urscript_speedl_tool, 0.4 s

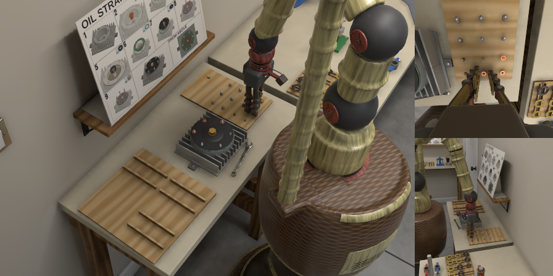R 186 1297 1222, 0 100 0, 58 0 81, 22. Camera 1329, 2 77 64, 100 -3 0

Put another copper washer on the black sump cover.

speedl(in_tool([-0.003, 0.000, 0.001, 0.00, 0.00, 0.00]), a=5)
rq_move(238)
